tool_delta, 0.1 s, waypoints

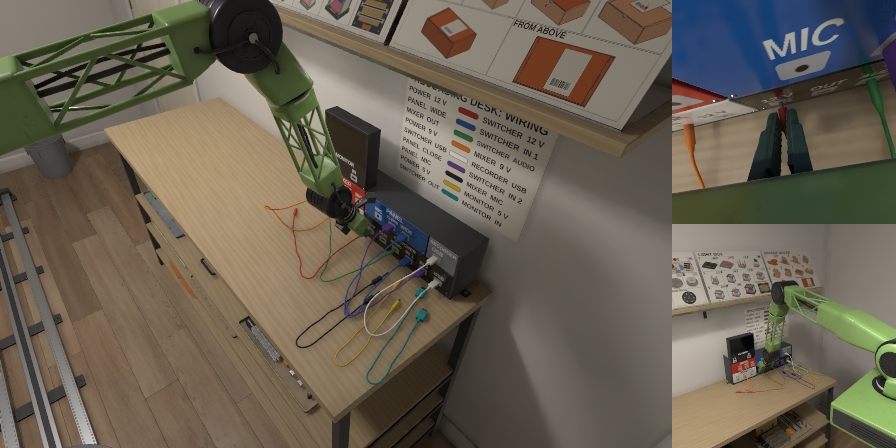R 96 827 936, 45 82 35, 62 0 -78, 9. Base. Camera 1676, 1 65 76, 100 -1 0

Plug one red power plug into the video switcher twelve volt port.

R511499507501500499491 B500500500
